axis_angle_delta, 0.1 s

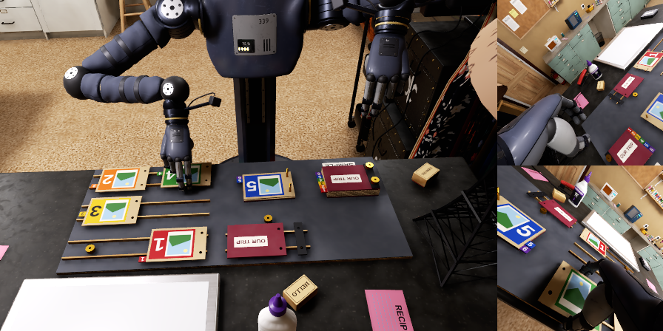R 432 -197 786, 2 -1 -100, 100 1 2, 85, tips 15 -3 124, 24 97 125, 6 97 125, -10 40 63, -21 39 57. L 528 220 1048, 0 0 -100, -97 25 0, 26, tips 15 -26 124, 24 -67 125, 7 -67 125, -10 -41 66, -21 -39 60. Base. Camera 1180 -25 1491, -74 -1 -68, 2 100 -4

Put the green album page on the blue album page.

right position: 0.2 0.4 2.2; rotation: 0.15 -0.97 0.20 0.1; gripper: 7.0; thumb: 0.1 1.5 0.1; index: 0.0 -0.7 0.1; middle: 0.0 -0.6 0.0; ring: 0.0 0.0 -0.3; little: 0.0 0.1 -0.2
left position: 0.0 0.0 0.0; gripper: 2.6; thumb: 0.0 0.0 0.0; index: 0.0 0.0 0.0; middle: 0.0 0.0 0.0; ring: 0.0 0.0 0.0; little: 0.0 0.0 0.0
base: 0.0 0.0 0.0
